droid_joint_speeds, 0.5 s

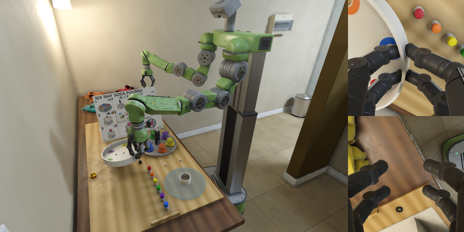R joints 34 14 84 15 120 148 -76, 495 -478 194, 0 0 -100, -95 32 0, 41, tips 19 -29 147, 18 29 147, -18 29 147, -18 -29 147. L joints 22 34 54 19 50 -130 -17, 626 401 154, 6 -2 -100, -73 68 -6, 0, tips 19 4 145, 18 -8 146, -18 -8 146, -18 5 145. Torso joints 738. Base. Camera 608 1125 719, -18 -87 -46, -98 21 -1

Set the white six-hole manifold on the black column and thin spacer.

[0.00, 0.00, 0.00, 0.00, 0.00, 0.00, 0.00, 0.68, 0.000, 0.000, 0.000, 0.000, 0.000, 0.000, 0.000, 0.000, 0.000, 0.000, 0.000, 0.000, -0.20, -0.01, 0.22, -0.13, 0.36, -0.48, -0.63, 1.00, 0.000, 0.000, 0.000, 0.000, 0.000, 0.000, 0.000, 0.000, 0.000, 0.000, 0.000, 0.000, 0.000, 0.000, 0.000, 0.000]
